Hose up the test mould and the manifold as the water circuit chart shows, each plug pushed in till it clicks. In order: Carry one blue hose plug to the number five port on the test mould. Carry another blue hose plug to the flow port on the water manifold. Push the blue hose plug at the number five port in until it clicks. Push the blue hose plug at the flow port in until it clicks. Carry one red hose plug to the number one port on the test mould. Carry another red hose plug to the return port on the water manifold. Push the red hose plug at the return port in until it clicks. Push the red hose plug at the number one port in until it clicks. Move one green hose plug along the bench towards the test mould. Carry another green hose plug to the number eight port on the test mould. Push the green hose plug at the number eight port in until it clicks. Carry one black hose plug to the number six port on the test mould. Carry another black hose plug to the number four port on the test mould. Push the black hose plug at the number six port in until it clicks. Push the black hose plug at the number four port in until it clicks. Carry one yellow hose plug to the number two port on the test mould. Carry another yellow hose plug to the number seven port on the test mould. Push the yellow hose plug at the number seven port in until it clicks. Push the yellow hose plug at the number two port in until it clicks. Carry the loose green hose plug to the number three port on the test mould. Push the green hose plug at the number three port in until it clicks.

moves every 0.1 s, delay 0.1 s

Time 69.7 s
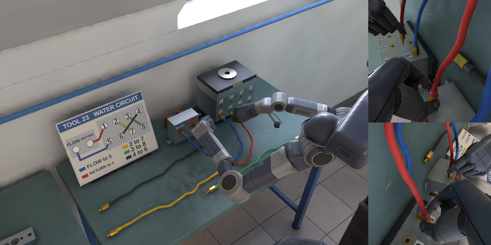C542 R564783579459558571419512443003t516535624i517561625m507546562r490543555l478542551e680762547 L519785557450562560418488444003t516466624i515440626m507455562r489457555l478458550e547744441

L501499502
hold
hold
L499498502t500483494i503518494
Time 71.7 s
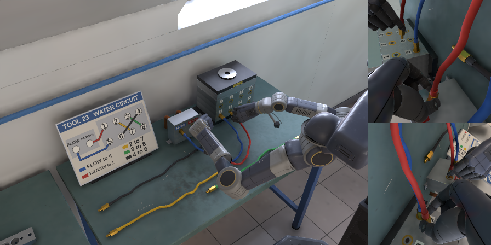C542 R564783579459558571419512443003t516535624i515561625m507546562r490543555l478542551e680762547 L517784559451563560418488445004t517466624i516439626m507455563r489457555l478458550e545743444

Lt500504500i500497500
Lt498506500i499496500m500501505r500502504l500502504
Lt498504500m500502507r500501503l500501503
L503499498i499500499m499502507r501502507l501502506
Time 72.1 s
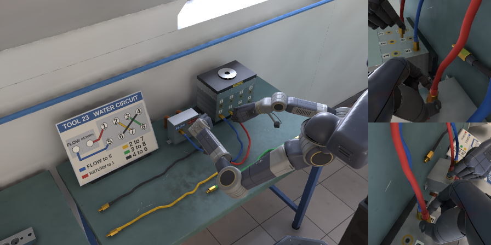C542 R564783579459558571419512443003t516535624i515561625m507546562r490543555l478542551e680762547 L517784559450562560418488444009t517469624i516435626m507455563r489457555l478458551e545743444

L505501495502500501500m499500506r501501504l501501502
L508502493503500502500i500501500m500500505
L509502492503500502500m500500502r500500502l500500502
L508501493503499502500m500500502l500500502
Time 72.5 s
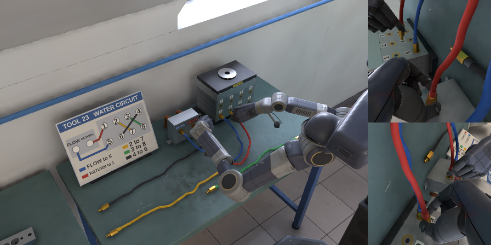C542 R564783579459558571419512443003t516535624i515561625m507546562r490543555l478542551e680762547 L518785558449560562418488444012t516472624i515434625m506457572r490459562l478461556e547745441

L505500495r500500502
Lr500500502l501500502
hold
R501499500 Lt499497501i500505500r500500502
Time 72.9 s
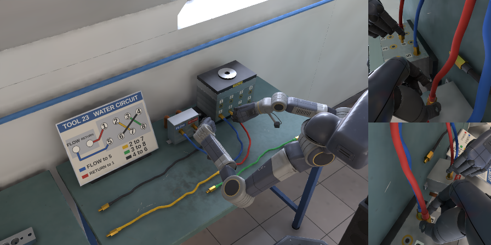C542 R564783579459558571419512443003t516535624i515561625m507546562r490543555l478542551e680762547 L520785556448558563419489443012t515472624i515434626m506457574r490459565l479461558e549747438

L502499500i500506500l500500501
Lt500496500i500506500
Lt500494500i500506500
Lt500494500i501506500
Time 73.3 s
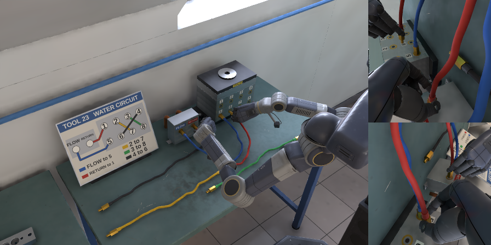C542 R564783579459558571419512443003t516535624i515561625m507546562r490543555l478542551e680762547 L520785556448558563419489443006t515469625i515439626m506457574r490459566l479461560e549747438

Rt499515495 Lt500495500i501507500
Lt500497499i500503499
Lt501489496i502512495m500500499r500500498l500500499
Lt502480492i504520491m500500497r500500497l500500497
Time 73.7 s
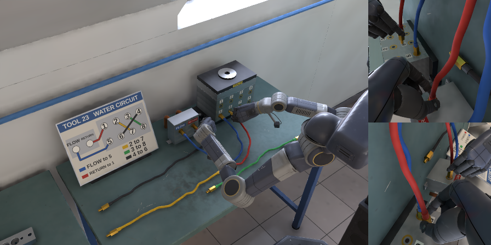C542 R564783579459558571419512443003t515535624i515561625m507546562r490543555l478542551e680762547 L520785556448558563419489443001t515466625i516443626m506457574r490459566l479461560e549747438

Lt503475489i505525488l501500497
L501499500i503524489m500500497r500500497
L499497503t502478491m500500497r500500497l501499498
L496495506t503481492i503519491m500500497l501500498
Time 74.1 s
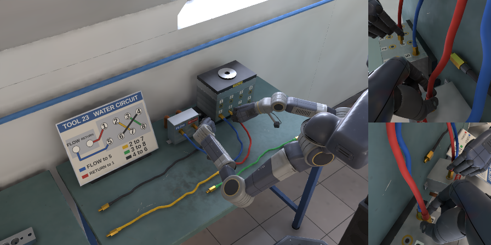C542 R564783579459558571419512443003t515535624i515561625m507546562r490543555l478542551e680762547 L520786556448558562419489443000t514462623i517447625m506457571r490459563l479461557e549747438

L493495508t503479491i503521490m500500497r500500497l500500498
L490494510m500500497l500500498
L488492509i503516492m500500497r499500497l500500498
L487491509i502516492m500500497l500499498
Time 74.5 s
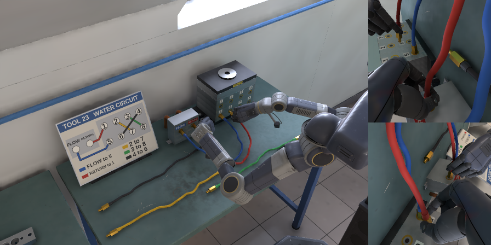C542 R564783578459558571419512443003t515535624i515561625m507546562r490543555l478542551e680762547 L519786557449560562418489444000t520458622i518451623m506457567r491460559l479460554e548746441

L488491509502499502500t498483493m500500497r500499498l500499498
Lm500499498r500499498
L500489500i502519490l500499499e497495497
Rt502515495 L505490495i502520490m500499499r500499499
